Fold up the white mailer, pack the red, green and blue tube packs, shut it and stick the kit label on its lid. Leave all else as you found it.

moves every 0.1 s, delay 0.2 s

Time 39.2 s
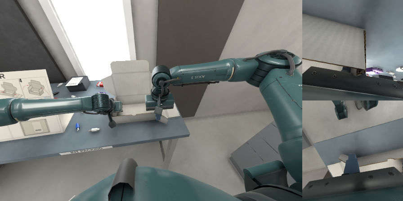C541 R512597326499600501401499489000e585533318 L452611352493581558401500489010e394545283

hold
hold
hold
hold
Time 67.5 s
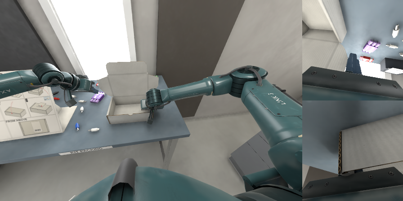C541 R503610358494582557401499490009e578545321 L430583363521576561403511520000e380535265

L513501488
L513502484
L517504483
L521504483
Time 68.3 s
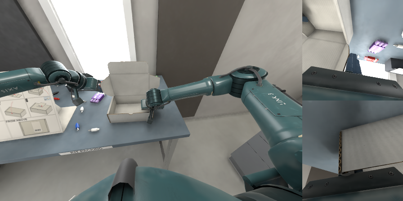C541 R504610358495582556400499492009e578545321 L440581359521576561403511520000e382533267

L523505495
L525506501
L526507508
L524507514
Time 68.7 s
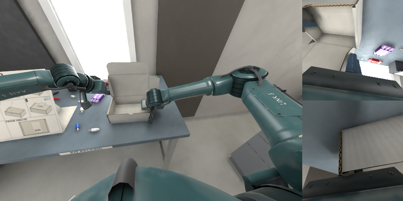C541 R504610358494582556401499490009e578545321 L449582355521576561403511520000e384533270

L519506520
L515505524e519500519
L509504525e516500515
L503503523e512502511
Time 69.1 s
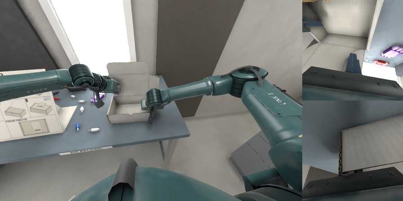C541 R504610358494582556400499490009e578544321 L459584361521576561403511520000e391533278

L501503514e507501506
L500502502
L498501480
L497500460500499501528
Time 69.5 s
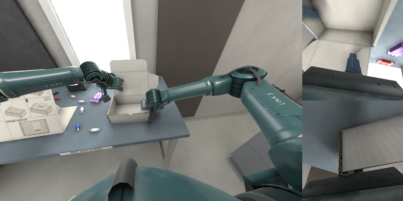C541 R504610358495583556400500491009e577545321 L462585369522577561403511521000e396534283

L497500455498498501500
L497503463495496502500
L498506476491493503500
L498508488487489504500
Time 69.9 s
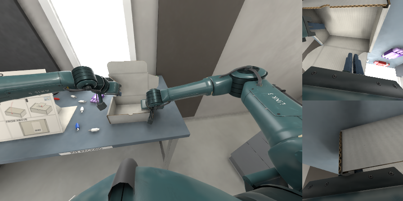C541 R504610358494582556401500490009e578545321 L461585355520577561402510519010e390532277

L499510493485488505500
L499510493485488505500
L498512494486489505500
L499517496487491504500
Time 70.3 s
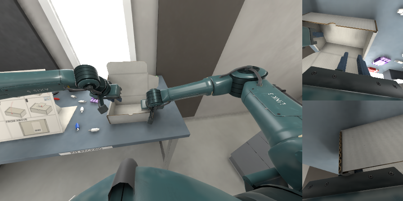C541 R503610358494582556401500489009e578544321 L460587347507587548400506504028e393529280

L499529499490495502500
L498540502493498501500
L498545503495500500500
L499544503496500499500e507519507
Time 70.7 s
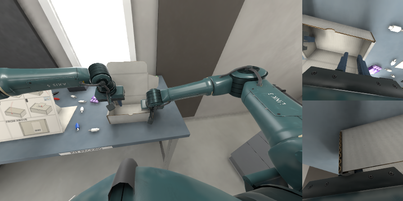C541 R503610358494582556401500489009e578544321 L459595345497595532401500490028e400531285

L500531502497500499500
L500518501499500500500
L500513501
L500516501
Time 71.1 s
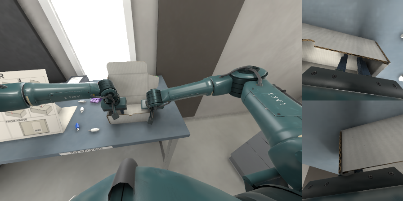C541 R503610358494582556401500489009e578545321 L459613345497597525401500489028e402539288

L499517501
hold
hold
R501506503505500501519 L499516499
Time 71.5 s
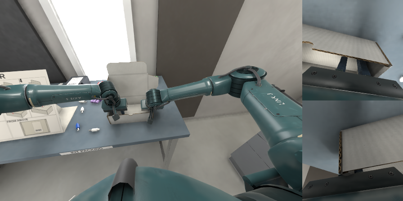C541 R503611358494583556401500490009e577545321 L459613346497596527401500489028e402539289

R499498503 L499516498
R499490504 L499516497
R499481503
R500466497
R503456492502500500472
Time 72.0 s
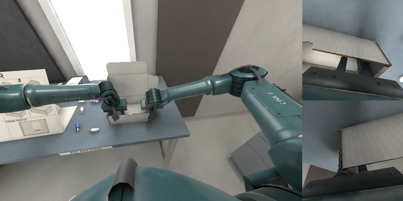C541 R503608358494581558401500490028e577544321 L459613345497596527401500489028e402539288

R509459497501496501500
R515469507500491503500
R523479516501487505500
R527486523501484506500
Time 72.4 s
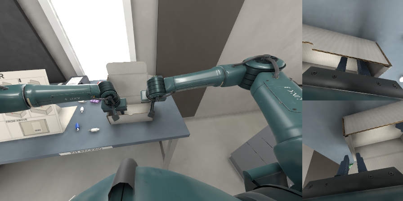C541 R505591356492580560401499487018e583535319 L459613346497596527401500489028e402539288

R525489528501485506500
R519491533501487505500
R508493542
R498494546500498500500
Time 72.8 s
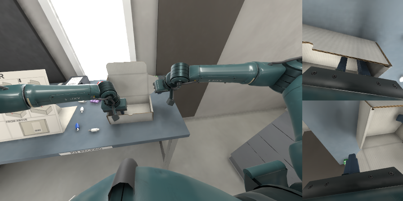C541 R516583364472577557406491466000e601535310 L459613345497596527401500489028e402539288

R490497525
R489501499
R490502485500500500500e499495500
R490501482
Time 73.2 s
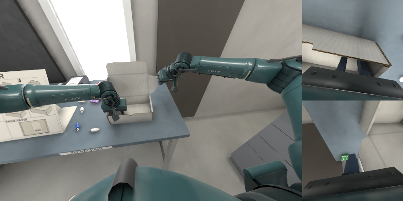C541 R516580379467576556409490460000e598535311 L459613345497596527401500489028e402539288

R486501480
R482502479
R478502481 L500516497
R477503484
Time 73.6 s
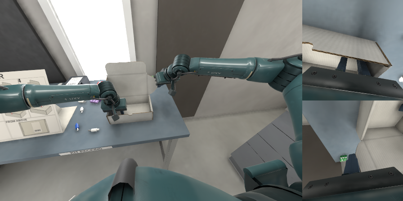C541 R513580372467576556409490460000e598533311 L458613346497596527401500488028e402539288

R478503486
R479504486
R478505489
R475505496
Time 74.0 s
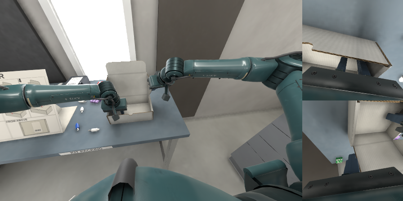C541 R505580364467576556409490460000e594533313 L458613346497596527401500488028e402539288

R474506502
R474507508
R477506516
R481505521
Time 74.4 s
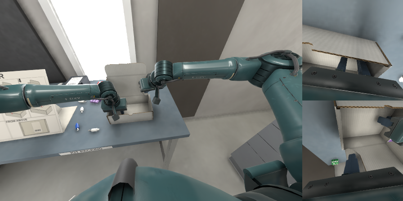C541 R495582362467576556409490460000e585533317 L458613346497596527401500488028e402539288

R487504522
R492504521
R496503514
R499502502
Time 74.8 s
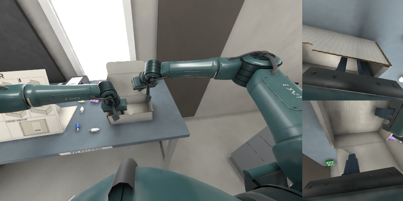C541 R487583369467576556409490460000e577534320 L459613346497596527401500488028e402539288

R505501485
R509500469
R511499460e518492494
R512498460499501500540 L500513497
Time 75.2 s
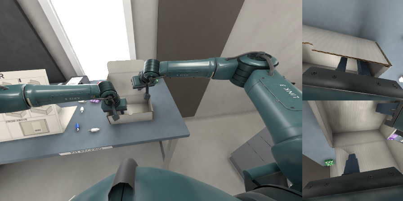C541 R487583369467576556409490460000e577535320 L459613346497596527401500488028e402539288

R516495468498507497540 L501501498
R519490477497513494540 L501484499
R520486479496516493540 L500463498501501500500
R522486478496516493540 L496450495504501500540
